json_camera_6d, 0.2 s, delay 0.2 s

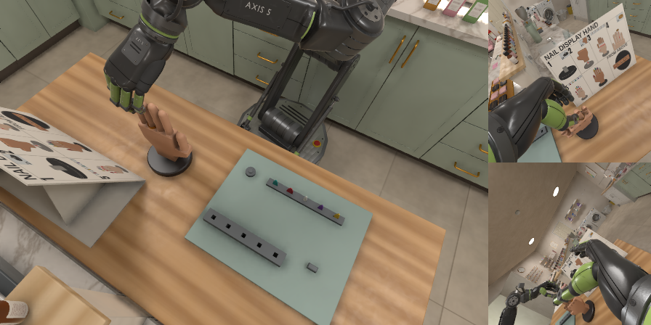R -354 -496 614, 45 69 -57, -89 36 -27, 96, tips 15 -12 123, 21 106 124, 4 106 125, -13 107 122, -28 104 102. L -200 -137 520, -19 27 94, 67 -67 32, 28, tips 15 -25 125, 21 -68 126, 4 -68 125, -12 -69 121, -28 -70 109. Base. Camera 643, 1 -48 -87
{"right": {"position": [-0.354, -0.496, 0.614], "rotation": [-0.020, -0.632, -0.774, -0.893, 0.360, -0.271], "gripper": 0.096, "thumb": [0.015, -0.012, 0.123], "index": [0.021, 0.106, 0.124], "middle": [0.004, 0.106, 0.125], "ring": [-0.013, 0.107, 0.122], "little": [-0.028, 0.104, 0.102]}, "left": {"position": [-0.200, -0.137, 0.520], "rotation": [-0.717, -0.695, 0.058, 0.672, -0.666, 0.325], "gripper": 0.028, "thumb": [0.015, -0.025, 0.125], "index": [0.021, -0.068, 0.126], "middle": [0.004, -0.068, 0.125], "ring": [-0.012, -0.069, 0.121], "little": [-0.028, -0.070, 0.109]}, "base": [0.000, 0.000, 0.000]}

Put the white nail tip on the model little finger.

{"right": {"position": [-0.354, -0.496, 0.614], "rotation": [-0.020, -0.632, -0.775, -0.893, 0.360, -0.271], "gripper": 0.096, "thumb": [0.015, -0.012, 0.123], "index": [0.021, 0.106, 0.124], "middle": [0.004, 0.106, 0.125], "ring": [-0.013, 0.107, 0.122], "little": [-0.028, 0.104, 0.102]}, "left": {"position": [-0.200, -0.136, 0.520], "rotation": [-0.717, -0.694, 0.057, 0.671, -0.666, 0.326], "gripper": 0.038, "thumb": [0.015, -0.010, 0.126], "index": [0.019, -0.086, 0.127], "middle": [0.005, -0.054, 0.111], "ring": [-0.012, -0.056, 0.113], "little": [-0.026, -0.063, 0.107]}, "base": [0.000, 0.000, 0.000]}
